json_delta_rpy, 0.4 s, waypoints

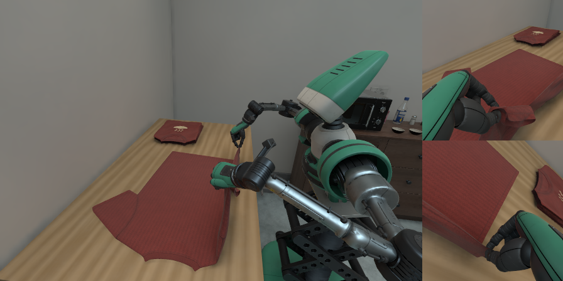R 420 -252 906, -21 2 -98, 98 -7 -21, 0, tips 14 42 124, 16 54 125, 6 45 63, -10 43 56, -22 42 51. L 456 254 1015, -12 -53 -84, -90 42 -14, 0, tips 14 -39 124, 16 -54 125, 6 -45 63, -10 -43 56, -22 -42 51. Base. Camera 457 855 1434, 9 -90 -42, -99 -12 4

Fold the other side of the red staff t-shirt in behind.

{"right": {"position": {"x": -0.3, "y": 0.2, "z": -0.1}, "rotation": {"roll": -0.1, "pitch": -0.2, "yaw": 0.4}, "thumb": {"thumb_x": 2.6, "thumb_y": 10.0, "thumb_z": -3.8}, "index": {"index_x": 2.4, "index_y": -9.7, "index_z": -4.0}, "ring": {"ring_x": -0.3, "ring_y": -0.2, "ring_z": 0.1}, "little": {"little_x": 0.4, "little_y": 0.0, "little_z": 0.1}}, "left": {"position": {"x": 0.1, "y": -0.1, "z": 1.1}, "rotation": {"roll": -0.3, "pitch": -0.5, "yaw": -0.1}, "thumb": {"thumb_x": 2.3, "thumb_y": -10.0, "thumb_z": -3.2}, "index": {"index_x": 1.4, "index_y": 9.0, "index_z": -3.3}, "middle": {"middle_x": 0.0, "middle_y": -0.1, "middle_z": 0.0}, "ring": {"ring_x": -0.2, "ring_y": -0.4, "ring_z": -0.2}, "little": {"little_x": 0.8, "little_y": 0.8, "little_z": 0.6}}, "base": {"forward": 0.2, "left": 0.0, "turn_left": 0.0}}
